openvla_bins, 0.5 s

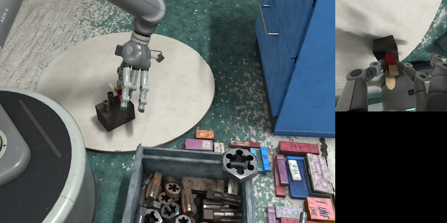R -147 -67 1171, -33 86 40, 38 51 -78, 23, tips 0 -26 175, 30 105 171, 0 21 177, -30 105 171. Camera 929, 0 -69 -72

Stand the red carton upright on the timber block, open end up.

128 132 132 128 128 128 14 128 128 128 128 128 128 128 128 128 128 128 128
